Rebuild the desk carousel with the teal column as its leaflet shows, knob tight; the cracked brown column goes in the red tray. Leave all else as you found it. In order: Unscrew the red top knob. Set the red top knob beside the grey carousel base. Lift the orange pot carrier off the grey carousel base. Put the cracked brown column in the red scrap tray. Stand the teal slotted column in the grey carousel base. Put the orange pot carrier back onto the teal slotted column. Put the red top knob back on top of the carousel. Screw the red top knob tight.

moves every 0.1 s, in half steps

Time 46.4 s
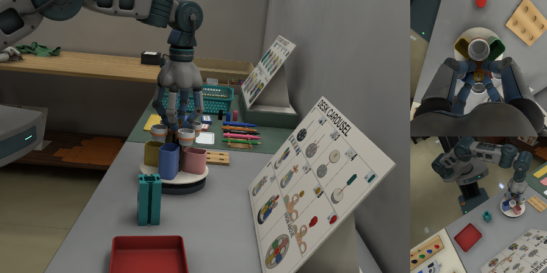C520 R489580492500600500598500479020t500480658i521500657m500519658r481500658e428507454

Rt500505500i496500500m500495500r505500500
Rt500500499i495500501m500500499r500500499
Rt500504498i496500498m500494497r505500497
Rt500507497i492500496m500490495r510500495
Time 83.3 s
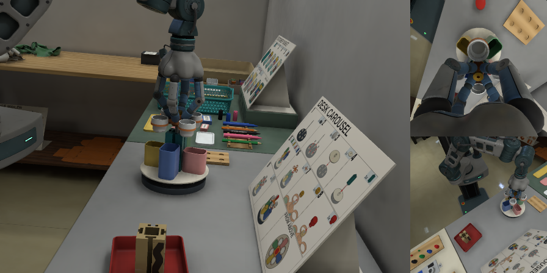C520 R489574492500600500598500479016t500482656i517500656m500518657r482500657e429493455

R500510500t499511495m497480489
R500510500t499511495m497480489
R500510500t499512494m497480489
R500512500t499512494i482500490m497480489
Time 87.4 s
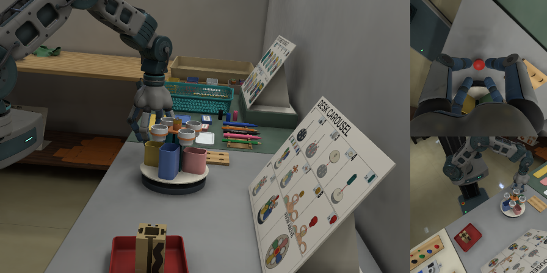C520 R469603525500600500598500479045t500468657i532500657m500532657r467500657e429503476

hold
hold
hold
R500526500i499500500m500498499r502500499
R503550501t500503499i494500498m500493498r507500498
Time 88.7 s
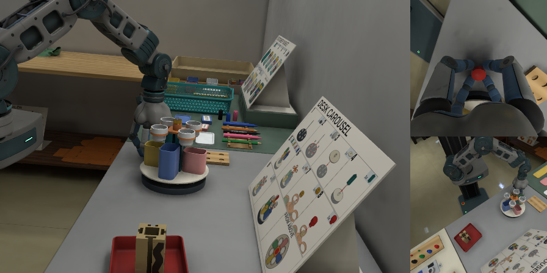C520 R469615525500600500598500479031t500474658i525500657m500525658r475500658e432508479

Rt500506500i495500500m500495500r505500500
Rt500502499i498500499m500498499r503500499
Rt500504497i493500496m500493496r507500496
Rt500507496i489500494m500488494r512500494
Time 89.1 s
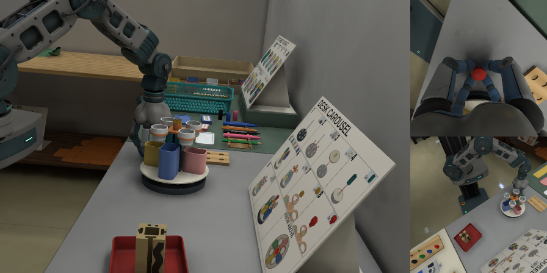C520 R469615525500600500598500479028t500476658i524500658m500524658r477500658e432508479

R500496500t500508496i488500494m500487494r512500494
R500474500
R500448500i489500495m500488495
R498420501
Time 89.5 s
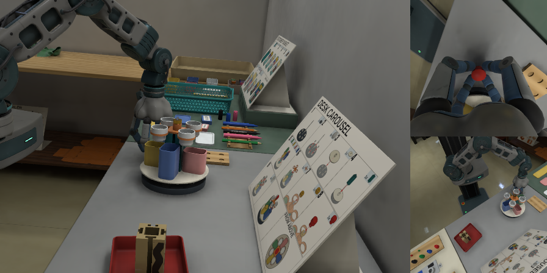C520 R469609525500600500598500479027t500477657i523500657m500523657r477500657e431505477

R498402501
R500394500500492500500
R502398499498476501500
R502410499498442501500
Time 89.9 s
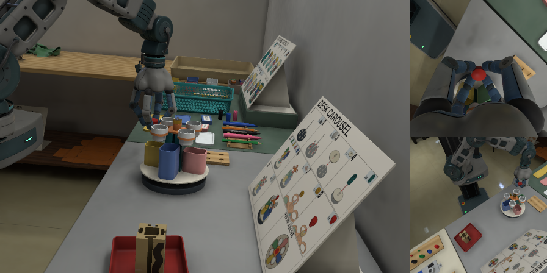C520 R469591525501600501599499483027t500477657i523500657m500523657r477500657e427496472

R500424500498410501500
R499432498498394501500e493488488
R502438495498392501500e494492490
R508446488500392500500e497490488
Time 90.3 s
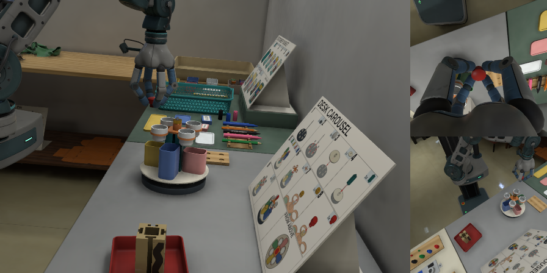C520 R469573525500600500584500555027t500477657i523500657m500523657r477500657e425492470

R512454482500390500500e499490486
R519464471498390501500
R522472463498390501500
R529482454500392500500
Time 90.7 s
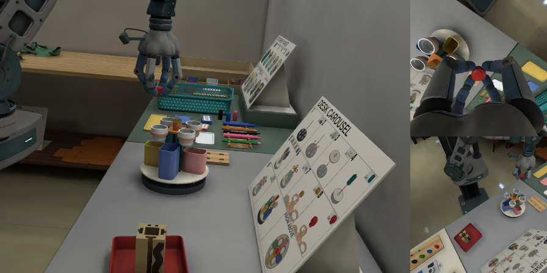C520 R473565519500600500518500598027t500477657i523500657m500523657r477500657e425490466

R533490446500392500500
R535494441500392500500
R534496444499390498500
R536496443499390498500
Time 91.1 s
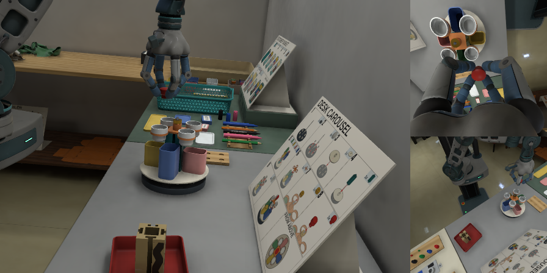C520 R480563507499600500442499582027t500477657i523500657m500523657r477500657e426490460

R535496441499392498500
R534496444500396500500e510508477
R530496450500404500500e509508479
R523496461499424498500e502506484
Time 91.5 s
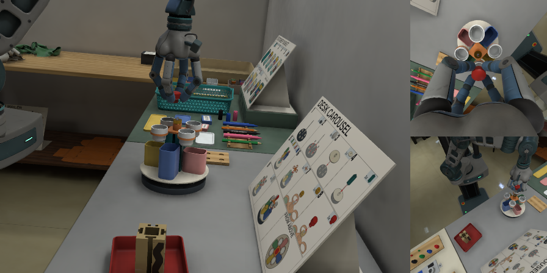C520 R487562495499600500402499519027t500477657i523500657m500523657r477500657e428491455

R518498474499448498500
R508498488499474498500
R502500495
hold
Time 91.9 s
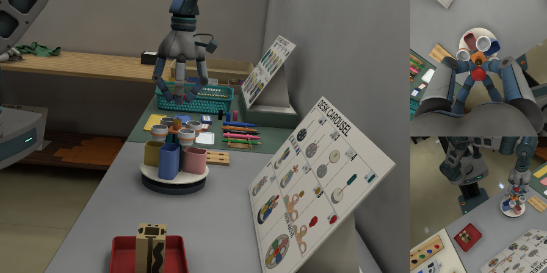C520 R489562492500600500400500495027t500477657i523500657m500523657r477500657e428491454

hold
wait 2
Rt500506497i489501495m500488494r512501494
hold
hold
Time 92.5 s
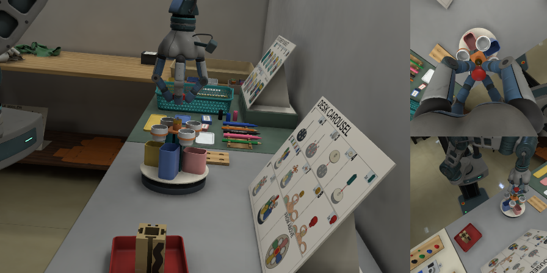C520 R489562492500600500400500496027t500477657i523500657m500523657r478500657e428491454

R500500500500496500500
R500502500500490500500
R500504500500488500500
R500508500
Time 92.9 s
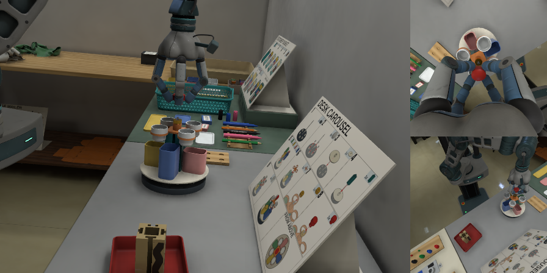C520 R489562492500600500400500490027t500477656i523500657m500523657r478500657e428491454

R500510500
R500512500
R500510500
R500510500
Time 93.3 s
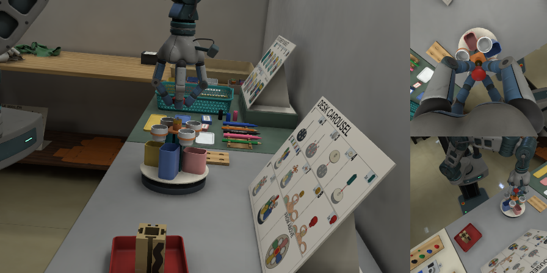C520 R489565492500600500401500489027t500477656i523500657m500523657r478500657e428491454

R500510500
R500510500
R500510500
R500512500
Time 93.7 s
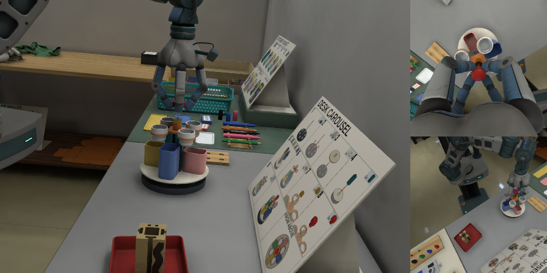C520 R489567492500600500401500490027t500477656i523500657m500523657r478500657e428492454

R500512500
R500510500
R500510500
R500510500
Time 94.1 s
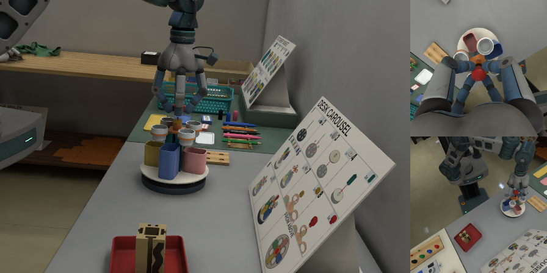C520 R489569492500600500401500490027t500477656i523500657m500523657r478500657e428492454

R500510500
R500510500
R500510500
R500504500
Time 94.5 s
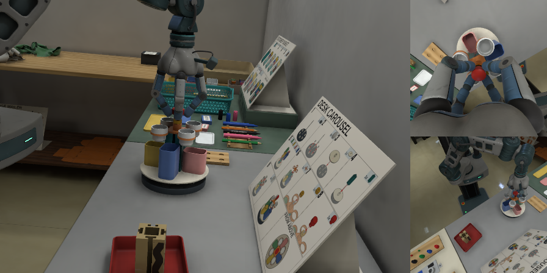C520 R489572492500600500401500490027t500477656i523500657m500523657r478500657e429493454

R500500500t500506499i488501495r512501495
hold
hold
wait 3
R500500500501550502500t500508496i486501493m500485493r515501493
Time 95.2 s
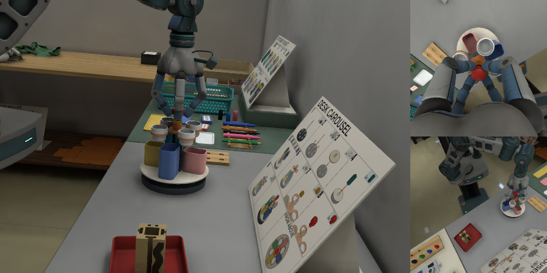C520 R489571492500600500401500490027t500477657i523500657m500523657r477500657e429493454

R500500500501600502500t500513494i478501489m500478489r522501489
R500502500500620500500t500514493i477501488m500477488r523501488
R500500500500622500500i477501488m500476487r523501487
R500500500501624502500i477501488r523501488
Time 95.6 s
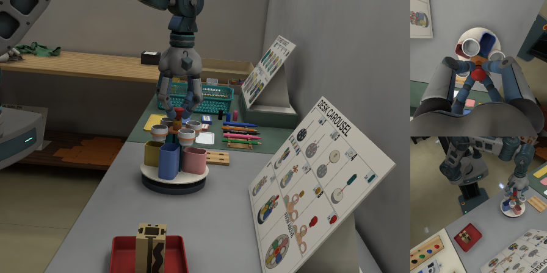C520 R489571492500600500423500564025t500478657i523500656m500522656r478500657e429492454

R500500500501622502500i477501488r523501488e501504497
R500500500500622500500
R498500501500622500500
R498500501501622502500
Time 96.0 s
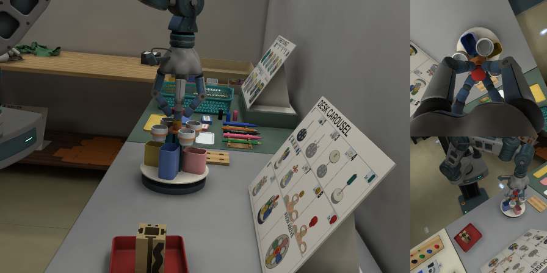C520 R489572492500600500502500600025t500478657i523500656m500522656r478500657e429492454

R498500501501622502500
R498500501500622500500
R498500501500622500500e500504500
R498500501501622502500
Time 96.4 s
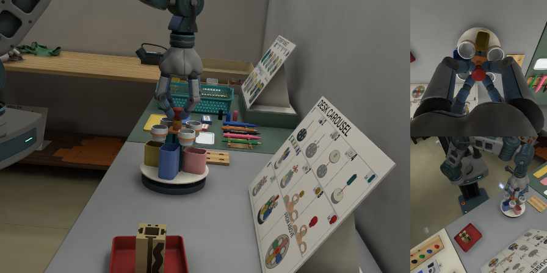C520 R489572492500600500572500569025t500478657i523500656m500522656r478500657e429491454

R498500501501622502500
R498500501500622500500
R498500501500622500500
R498500501500624500500
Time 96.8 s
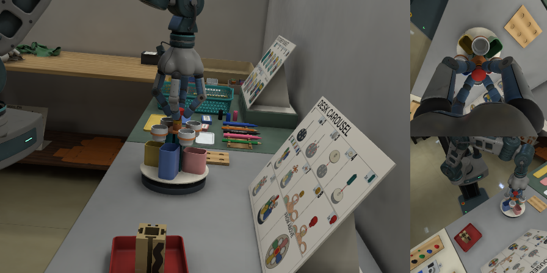C520 R489572492500600500597500476025t500478657i523500656m500522656r478500657e429490455

R500500500500624500500
R500500500500622500500e499502498
R501500502500622500500
R501500502500622500500
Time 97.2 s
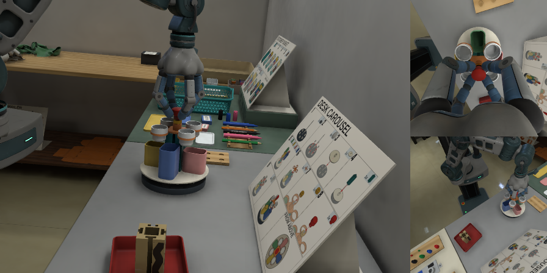C520 R489572492500600500541500409025t500478657i523500656m500522656r478500657e429490455

R501502502499624498500t500510495i483501491m500482491r518501491
R500500500499624498500t500503499i494500498m500494498r506500498
R500500500502614499500t500499500i501500500m500501500r499500500
R500502500502572499500t500497500i503500500m500503500r497500500
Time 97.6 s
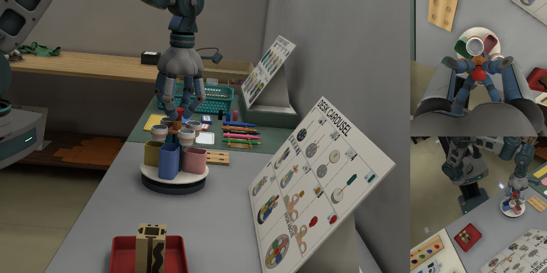C520 R489572492500600500456500410028t500476657i524500657m500523657r477500657e429489455

R500502500500520500500t500495500i505500500m500505500r495500500
R500500500498454501500e500508500
R500500500500404500500i502500500
R500498500500382500500t500498500i501500500m500502500r498500500
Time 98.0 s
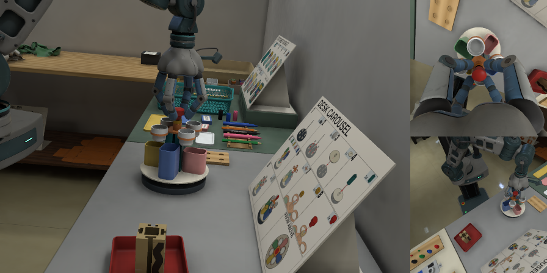C520 R489572492500600500478500403037t500472657i528500657m500528657r472500657e429490455

R500500500500378500500i501500500r498500500
R501500502500378500500m500501500
R499500498500378500500i501500500
R499498498500378500500m500501500
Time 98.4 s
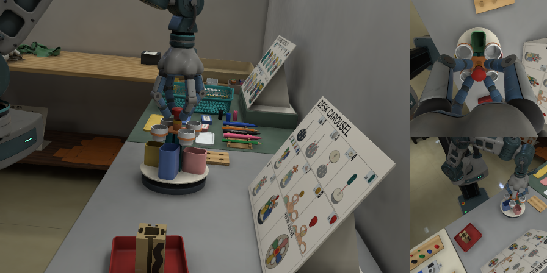C520 R489572492500600500562500422039t500470657i529500657m500529657r471500657e429490455

R500500500500378500500e501508497
R500500500500378500500
R500500500500378500500
R500498500500378500500
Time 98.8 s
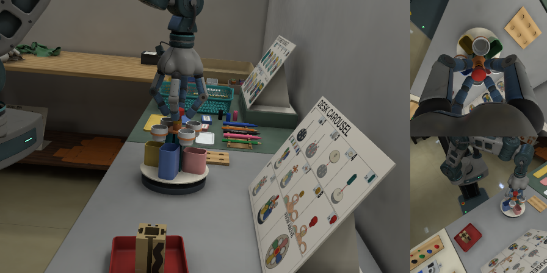C520 R489572492500600500599500489040t500470657i529500657m500530657r471500657e429491454

R500500500500378500500
R500500500500378500500
R500500500500376500500e502506499
R500498500500376500500
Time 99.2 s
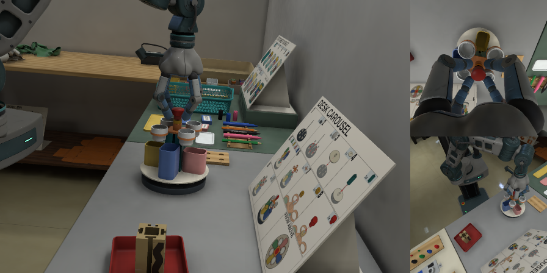C520 R489572492500600501562500578040t500470657i529500657m500530657r471500657e429491454

R500498500500378500500
R500500500499378498500
R501500502499378498500
R500500500499378498500e497508499
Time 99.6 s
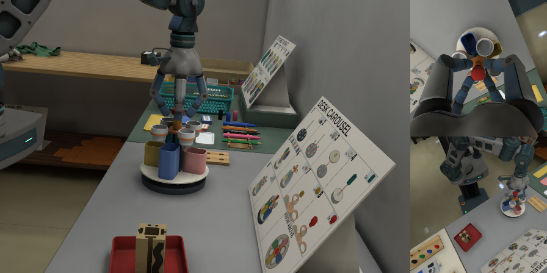C520 R489571492500600501488499599040t500470657i529500657m500530657r471500657e429491454

R500500500500378500500
R500498500500378500500
R500498500500378500500t500504500i496500500m500496500r504500500
R500500500499378498500
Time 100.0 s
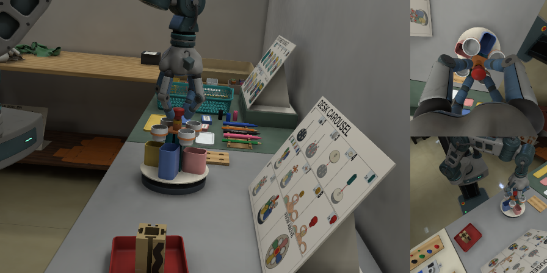C520 R489571492499600500415499553040t500471657i529500657m500530657r471500657e429492454

R500500500499386498500t500504500r504500500
R498500501500428500500t500504500i496500500m500496500r504500500
R500500500500482500500t500504500i496500500m500496500r504500500
R499500498500546500500t500502500i501500500m500496500r504500500
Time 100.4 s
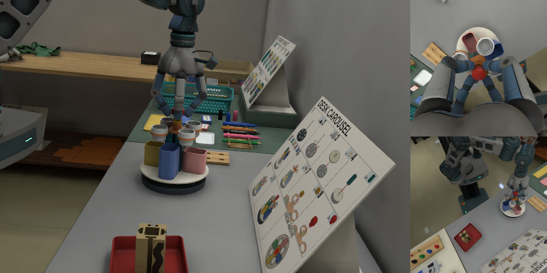C520 R489571492500600500400500491030t500476657i525500657m500525657r476500657e429492454

R500500500500596500500t500501500i499500500m500501500r501500500e499504498
R500500500500618500500t500506497i490500496m500492496r509500496
R499500498500622500500t500512494i481500491m500483491r517500491
R500500500500622500500t500516492i476500487m500476488r523500487
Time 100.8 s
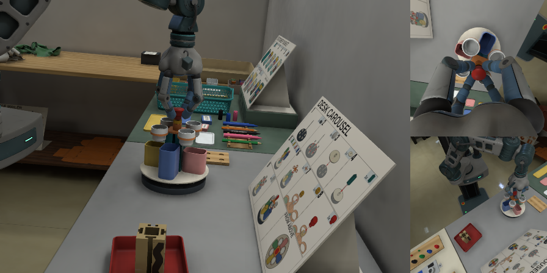C520 R489571492500600500416500555028t500477657i524500657m500524657r477500657e429492454

R498500501500624500500i477500488m500478489
R498498501500624500500
R498498501501622502500e501506497
R498498501501622502500
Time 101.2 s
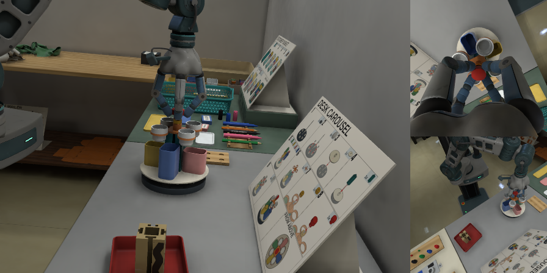C520 R489572492500600500503500600026t500478656i523500657m500522656r478500657e429492454

R498498501500622500500
R498498501500622500500
R498498501500622500500
R498498501500622500500
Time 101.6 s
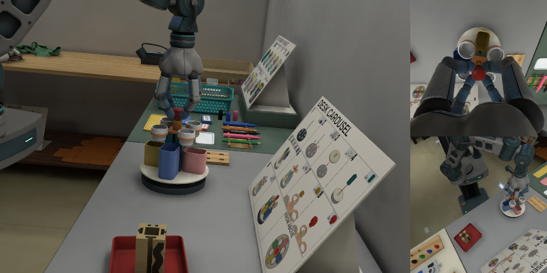C520 R489572492500600500580500560026t500478656i523500657m500522656r478500657e429491454

R498498501500622500500
R498498501502622499500
R499498503502622499500e499502498
R499498503500622500500
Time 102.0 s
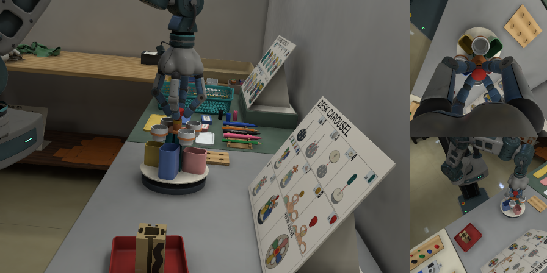C520 R489572492500600500599500486026t500478656i523500657m500523656r478500657e429490454

R501498502500622500500
R501498502500622500500
R501498502502622499500
R501498502502622499500
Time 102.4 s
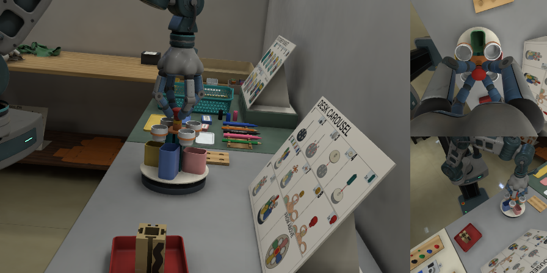C520 R489572492500600500541500409026t500478656i523500657m500523656r478500657e429490455

R501500502500622500500t500511495i483500492m500484492r517500492e500502500
R501500502500624500500t500504499i494500498m500494498r506500498
R500498500500616500500t500499500i501500500m500501500r499500500
R500500500500572500500t500497500i503500500m500503500r497500500
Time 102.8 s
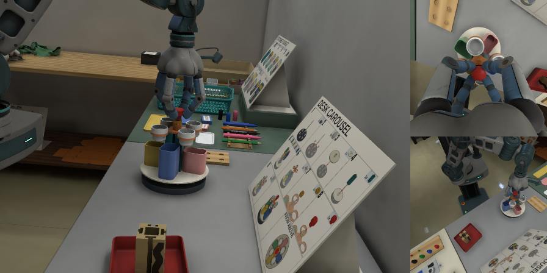C520 R489571492500600500456500410028t500477657i524500657m500524657r477500657e429490455

R500500500500528500500t500496500i504500500m500504500r496500500
hold
Rt500498500r497500500
R500500500500490500500t500498500i502500500m500502500r497500500
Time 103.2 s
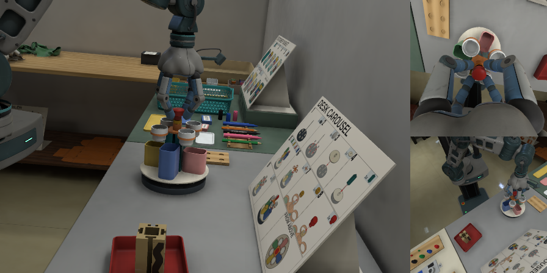C520 R489571492500600500445500416035t500473657i528500657m500527657r473500657e429489455

R500500500500448500500t500498500r497500500
R500500500500404500500m500502500
R500500500500382500500t500499500i501500500
R500500500500378500500e499506496
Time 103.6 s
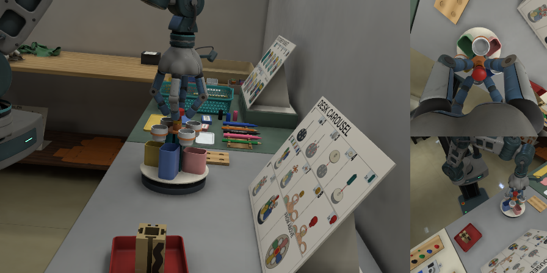C520 R489572492500600500500500400039t500471657i529500657m500529657r471500657e429489455

R500500500500378500500
R499500498500378500500
R500500500500378500500
R500500500500378500500
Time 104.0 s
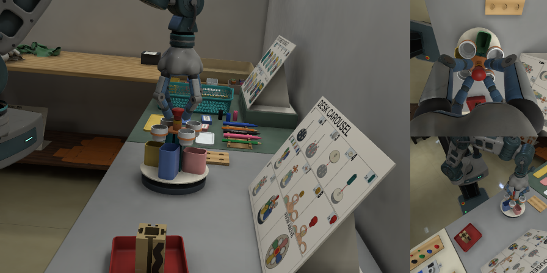C520 R489572492500600500571500429040t500471657i530500657m500530657r470500657e429490455

R499500498500378500500
R500500500500378500500e499508496
R500500500500378500500
R500500500500378500500
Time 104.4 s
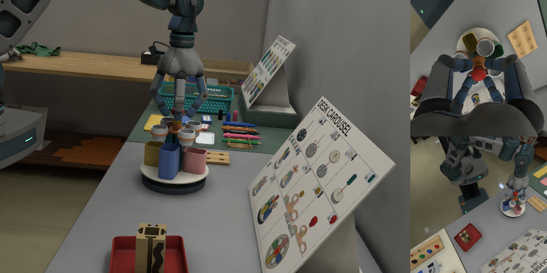C520 R489572492500600500597500522040t500471657i530500657m500530657r470500657e429491454

R500500500500378500500
R500500500500378500500
R500500500500378500500
R500500500500378500500
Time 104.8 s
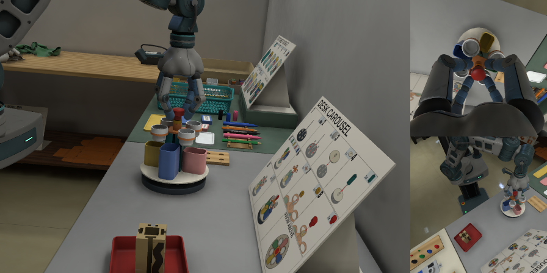C520 R489572492500600501543499590040t500471657i530500657m500530657r470500657e429491454

R500500500499378498500e500510500
R500500500499378498500
R500498500500378500500
R501500502498378501500
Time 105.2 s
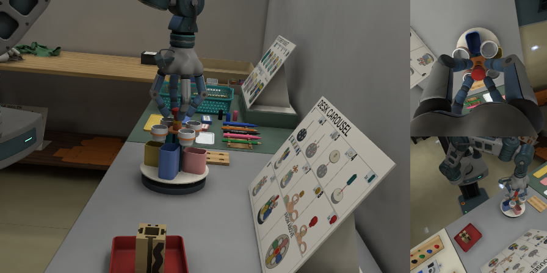C520 R489571492499600501456499590040t500471657i530500657m500530657r470500657e429492454

R500500500499378498500
R498500501500378500500t500504500i496500500m500496500r504500500
R499500498500378500500
R500500500500386500500i496500500r504500500
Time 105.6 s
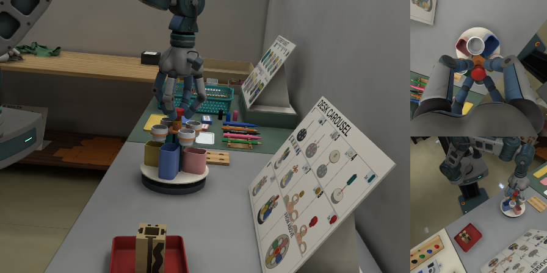C520 R489572492499600500402499522034t500474657i527500657m500527657r473500657e429492454

R500500500499428498500t500504500i496500500m500496500r504500500
R500500500499480498500i496500500r504500500
R500500500500544500500t500504500i496500500m500496500r504500500e499506498
R500500500500596500500t500502499i497500499m500497499r503500499
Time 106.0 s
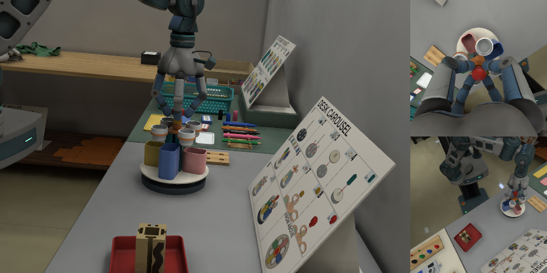C520 R489571492500600500400500503029t500476657i525500658m500525657r476500658e429492454

R500500500500620500500t500507497i487500494m500488495r512500495
R498500501500622500500t500513493i479500489m500480489r521500489
R498500501500622500500t500515492i476500487m500477488r523500487
R498500501500622500500r522500488
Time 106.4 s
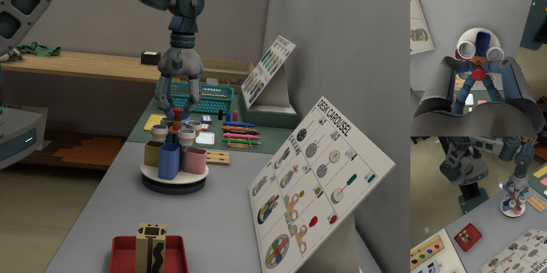C520 R489572492500600500439500579026t500478656i523500657m500523656r478500657e429492455

R498498501500622500500t500514493i478500488m500479489e499504498
R498498501500622500500
R498498501502624499500
R498498501500624500500
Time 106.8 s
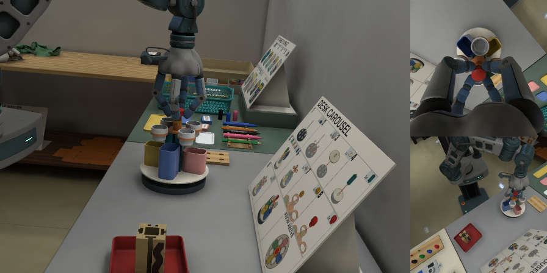C520 R489572492500600500525500597026t500478656i523500657m500523656r478500657e429492454

R498498501500622500500
R498498501500622500500
R498498501502622499500
R500498500503622501500
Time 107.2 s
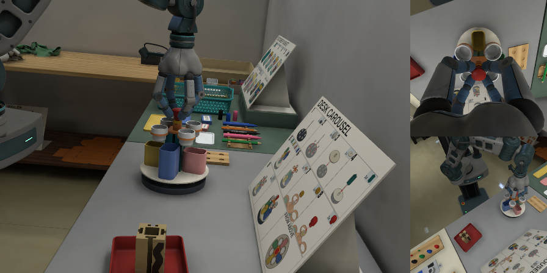C520 R489572492500600500591500541026t500478656i523500657m500523656r478500657e429491454

R501498502501622502500e502502499
R499498503500622500500
R499498503500622500500
R501498502500622500500
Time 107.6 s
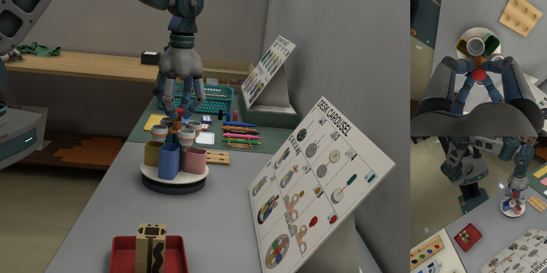C520 R489572492500600500589500454026t500478656i523500657m500523656r478500657e429490455

R500498500500622500500e499504498
R500498500500624500500
R500498500502624499500
R501500502500622500500t500510496i483500492m500484492r517500492
